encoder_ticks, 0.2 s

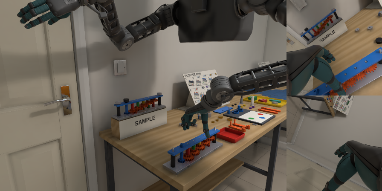R joints 63 11 -46 79 0 -80 -29, 745 -135 534, 53 -72 -44, 75 64 -15, 96, tips 15 -12 123, 21 106 124, 4 106 125, -13 107 122. L joints 17 58 -67 118 68 -41 -46, 266 127 114, -2 -2 -100, 1 100 -2, 90, tips 15 7 124, 23 -97 126, 6 -99 125, -10 -40 66. Torso joints 634. Base. Camera 923 579 451, -62 -75 -23, -77 64 -2
2767,2169,1529,2950,2045,1142,1714,96,15,-12,123,21,106,124,4,106,125,-13,107,122,2244,2708,1286,3386,2817,1579,1521,90,15,7,124,23,-97,126,6,-99,125,-10,-40,66,634,0,0,2048

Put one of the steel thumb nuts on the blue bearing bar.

2767,2169,1529,2950,2045,1141,1714,96,15,-12,123,21,106,124,4,106,125,-13,107,122,2225,2691,1268,3420,2726,1568,1567,71,15,-3,125,24,-86,125,6,-88,125,-10,-41,66,634,0,0,2048
